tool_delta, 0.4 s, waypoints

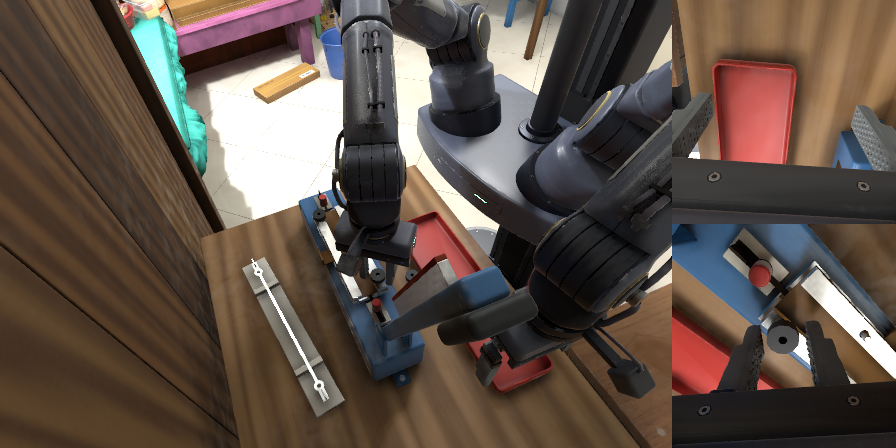R 11 561 363, 0 100 0, -94 0 35, 33. L 194 541 206, 0 100 0, -94 0 -35, 110. Base. Camera 666, -8 76 64, 99 10 0

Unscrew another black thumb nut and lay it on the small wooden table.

R500499500500500604500 L500500500 B500500500
